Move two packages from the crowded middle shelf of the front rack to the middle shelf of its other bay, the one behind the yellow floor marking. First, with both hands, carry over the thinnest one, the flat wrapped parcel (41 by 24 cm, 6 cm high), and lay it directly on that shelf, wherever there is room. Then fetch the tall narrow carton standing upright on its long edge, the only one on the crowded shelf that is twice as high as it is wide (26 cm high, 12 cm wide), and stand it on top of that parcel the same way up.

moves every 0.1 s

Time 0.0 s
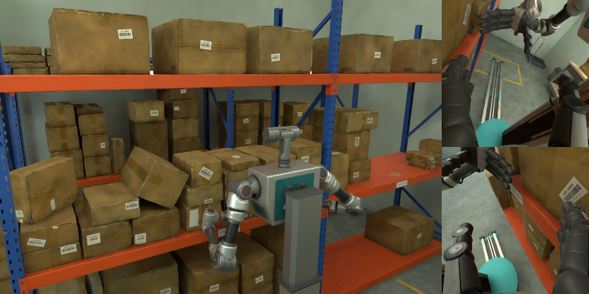C513 R576719741409539487489508599126t500425645i523574647m500574647r477574647e709704727 L539716716593516533537457417126t500576645i523426647m500426647r477426647e506734622

hold
R500497500 L500497500
R500492500e500492500 L500491500e500492500
R500487500e500485499 L500487500e500485500
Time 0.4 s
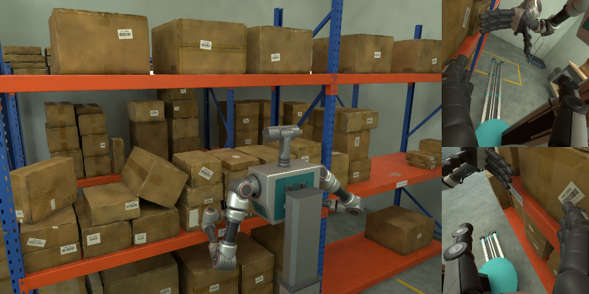C513 R576716741409539486489508599126t500425645i523574647m500574647r477574647e709703727 L538713716593516533537457417126t500576645i523426647m500426647r477426647e506733622

R500487499e500485499 L500487500e501485499
R500493499e500492499 L500493500e501492500
hold
hold
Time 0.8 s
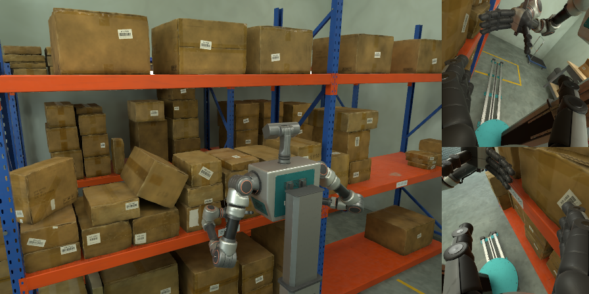C513 R576714741409539486489508599126t500425645i523574647m500574647r477574647e709699727 L539711716593516533537457417126t500576645i523426647m500426647r477426647e506729622

R503495503497499499500t500501500i500499500m500499500r500499500 L497495497502499499500t500498500i500502500m500502500r500502500
R506488505494499499500t500507500i500493500m500493500r500493500 L492488493505498499500t500493500i500507500m500507500r500507500
R510480508491498498500t500512500i500488500m500488500r500488500 L487480488509497498500t500488500i500512500m500512500r500512500
R513471511488496498500t500511500i500489500m500489500r500489500 L483473484512496497500t500489500i500511500m500511500r500511500
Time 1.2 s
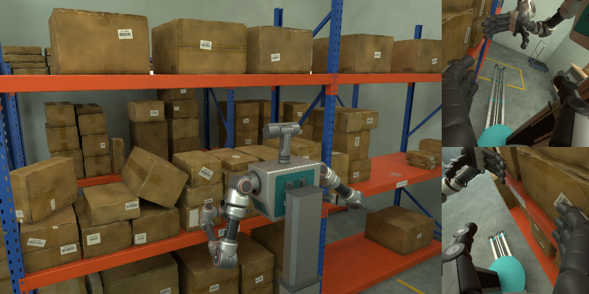C513 R579709743410540482487517598117t500431646i523566647m500566647r477566647e711695731 L535706713592512537539463415118t500569645i523434647m500434647r477434647e506728618

R516463513485495498500t500509499i500490499m500490499r500490499 L478466480513496497500t500491500i500511500m500511500r500511500
R519457514485496499500t500507499i500489499m500489499r500489499 L475462478514495498500t500493500i500511500m500511500r500511500
R519452514487496500500t500506500i500489500m500489500r500489500 L475461477513495498500t500494500i500511500m500511500r500511500
R518450512488496502500t500506500i500495500m500495500r500495500 L476461478511496499500t500494500i500504500m500504500r500504500
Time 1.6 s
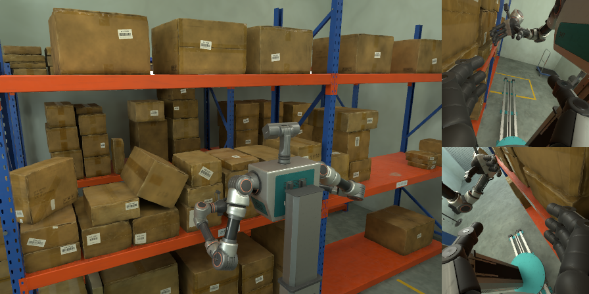C513 R588688749413536466481539590092t500441645i523551647m500551647r477551647e715685740 L524688703589501546545481413092t500559646i523449647m500449647r477449647e507726611

R516449511491497504500t500507500i500495500m500495500r500495500 L477462480508497501500t500493499i500504500m500504500r500504500
R514449511493497505500t500509500 L477463482506497502500t500492499i500503500m500503500r500503500
R513448510496498507500t500504500i500495500m500495500r500495500 L479465483503497502500t500500499
R512448508498499508500t500499499i500499500m500499500r500499500e499498505 L481466485501497503500t500491501i500508500m500508500r500508500
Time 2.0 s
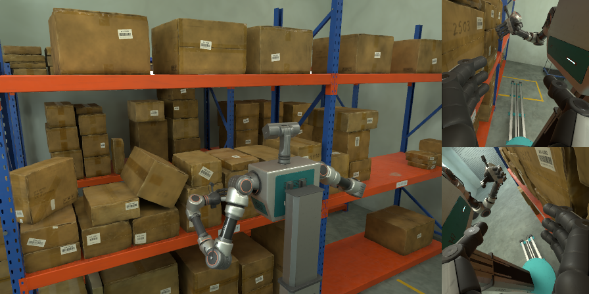C513 R594665754412526461475545586082t500448645i523547646m500547646r477547646e715681743 L514672695586501550550489414084t500553645i523452647m500452647r477452647e499723609

R511447506500499509500t500503499e499497507 L483467487500497504500t500498500i500501500m500501500r500501500
R509446506502500510500t500509500i500496500m500496500r500496500e496498510 L484468488498498505500t500493500i500503500m500503500r500503500
R507446505503501511500t500503500i500501500m500501500r500501500e495499511 L486468491495498505500t500500499i500498500m500498500r500498500
R506447504505501513500i500501500m500501500r500501500e494498512 L488469493494498504500
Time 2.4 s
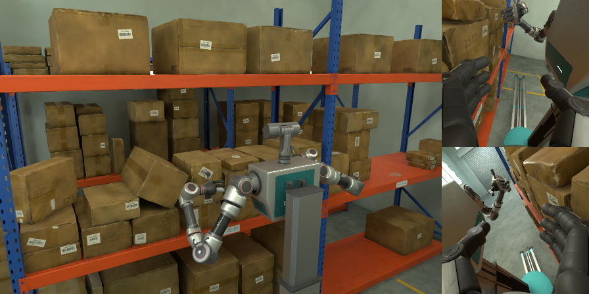C513 R598641756409515461469538587077t500452645i523546646m500546646r477546646e714679747 L508658690584511553554489417077t500548645i523454647m500454647r477454647e483716609

R504447504506502514500 L490468496492498504500t500501500
R502446503507502514500t500499500 L492467498491498504500
R499445503508503515500e494489520 L495466502490499502500
R496446503508503516500e494485520 L498464506489499500500
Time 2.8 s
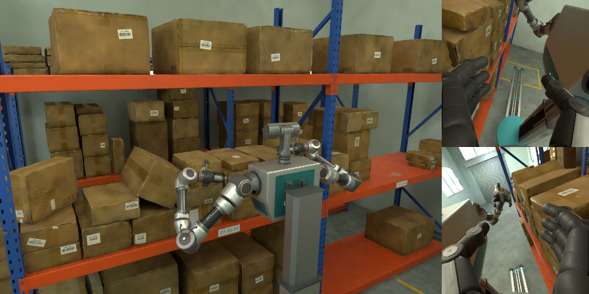C513 R599621757407502465466523591079t500451645i523547646m500547646r477547646e712674755 L505645690582522553557481420078t500549645i523453647m500453647r477453647e462700609

R493448503508502516500e494482521 L503459511488499496500
R489451503507502516500e493479522 L507456516488499492500
R486459504504502513500 L512455522491499488500
R483468505501501510500 L516455525494498484500e477449505
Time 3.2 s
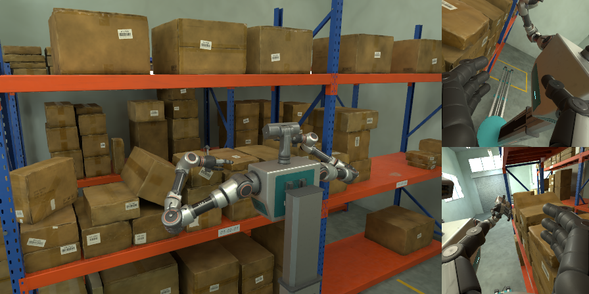C513 R593598758407485466465507593079t500451645i523547646m500547646r477547646e709664764 L509624697584521550554460426078t500549645i523453647m500453647r477453647e445674611

R481477506498500507500 L517457528496497482500
R479484507496501504500 L517461531498496481500
R478491509495502501500 L516465534499494482500e488482526
R477496510494503498500 L515469535499493483500e489499540
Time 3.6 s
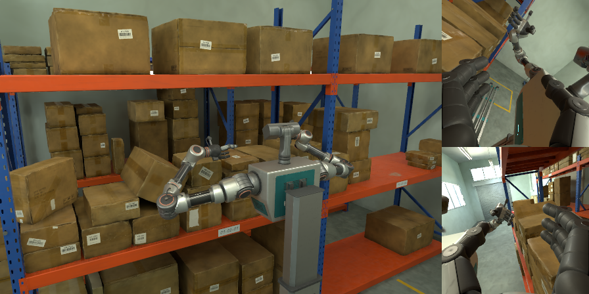C513 R586592760408480467465510593079t500451645i523547646m500547646r477547646e704657772 L515609709584504554547446430078t500549645i523453647m500453647r477453647e438657617

R473501512493506494500 L514472538498492485500e490495544
R470506515491508491500 L513476542497489488500e491483540
R472509516491510488500 L510482541496487493500e493470532
R474511515492511486500 L506489537495486498500e495462522
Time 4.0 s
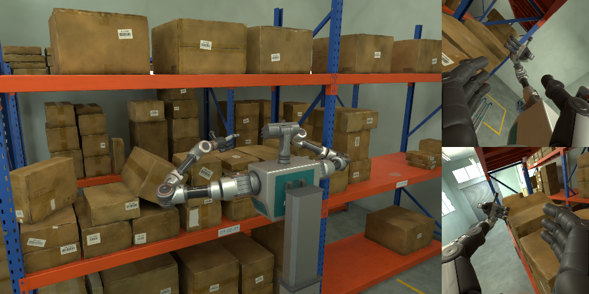C513 R572594767402491480479527594079t500451645i523547646m500547646r477547646e701646777 L520598729574494567548434442078t500549645i523453647m500453647r477453647e434650634

R477512514493512486500 L502495533493486502500
R478513514494512486500 L498500530492487504500
R479513515495512485500 L495504528492487507500
R480513516495513484500 L493506527491487510500
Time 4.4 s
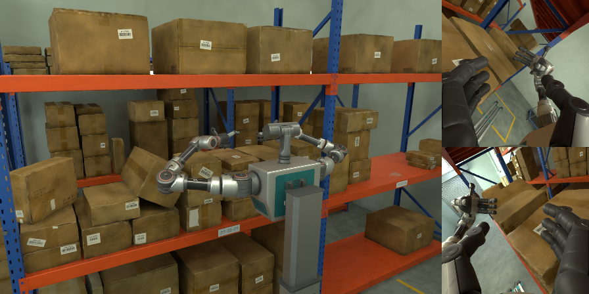C513 R563600772401510497501537593079t500451645i523547646m500547646r477547646e696632781 L518598741559506580562432460078t500549645i523453647m500453647r477453647e433634640

R481512516495513485500 L492508526490487511500e504464513
R483511515496513485500e480467507 L492510524490487512500
R484511514497512485500e479467506 L492511522489487513500
R485510513498512486500e477470506 L491512520489488513500
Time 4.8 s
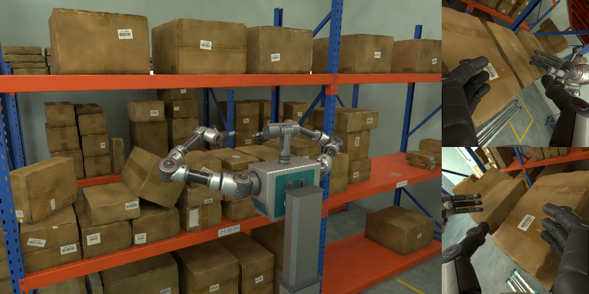C513 R555605779406531513525540588079t500451645i523547646m500547646r477547646e688619784 L514602751541527587578440482078t500549645i523453647m500453647r477453647e435621646

R485510512498512487500 L491513519489489513500
R486510512498512487500 L490513518489489514500
R487509512498511487500 L490513518489490514500
R488508511499511488500 L491513516489490514500
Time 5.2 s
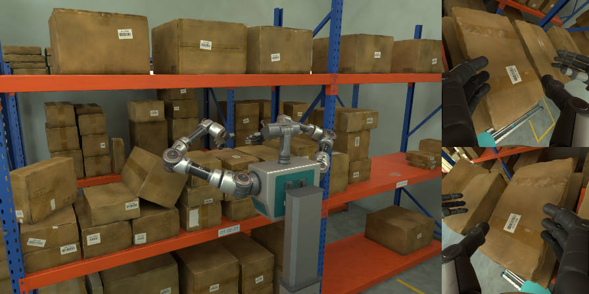C513 R550610784417549527547536581079t500451645i523547646m500547646r477547646e677608786 L509608759521548585589455504078t500549645i523453647m500453647r477453647e439611655

R489507509499510489500 L492512514490491512500
R491506508499508491500 L493511511492492510500
R493505506500506493500 L493509508494494509500
R495504505500505494500 L495506506495496507500
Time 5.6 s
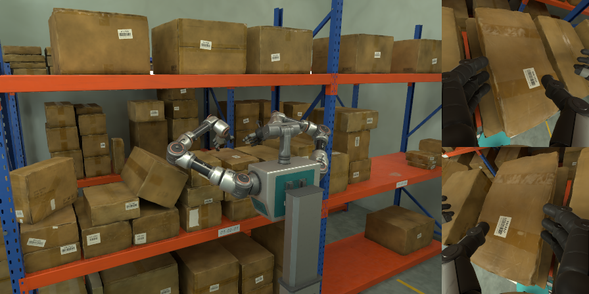C513 R546613788427559535560529575079t500451645i523547646m500547646r477547646e667600787 L505613763504559581594469517078t500549645i523453647m500453647r477453647e443603663

R497502502 L497504504497497504500
R499501500500501499500
R500500500
hold
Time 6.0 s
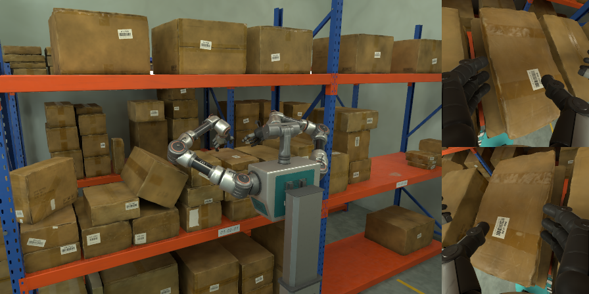C513 R546613788429560536562528574079t500451645i523547646m500547646r477547646e665599786 L505613764501560580594471520078t500549645i523453647m500453647r477453647e444602664

hold
R498503503499500499500 L499503503499500500500
R496508507498500499500 L498508508498500499500
R494514513497499498500 L497514514496500498500
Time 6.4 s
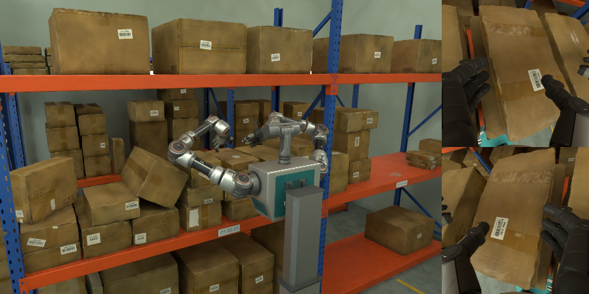C513 R545615790430562535562529573079t500451645i523547646m500547646r477547646e664599787 L504616766502562578594471520078t500549645i523453647m500453647r477453647e444602666

R491520519495499497500 L495520520495499497500e501505512
R489525523494499497500 L494525524494499497500
R489528524494499497500 L493527525494499497500
R490527520495499497500 L493526521495499497500
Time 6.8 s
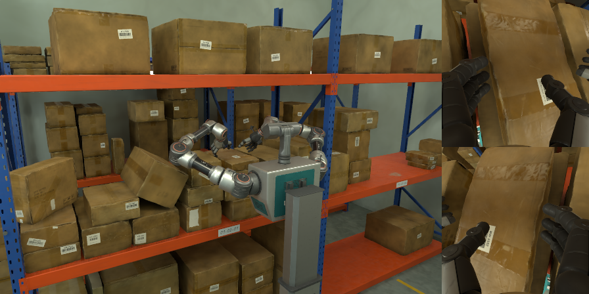C513 R540627799433568528562532572079t500451645i523547646m500547646r477547646e660605791 L501627776504569572592469524078t500549645i523453647m500453647r477453647e445606672

R492523514496499497500 L495523515496500497500
R494520509497500498500e494507504 L496520509497500498500
R495519506497500499500e496506503 L497519506498500498500
R496517504 L498517505499500498500
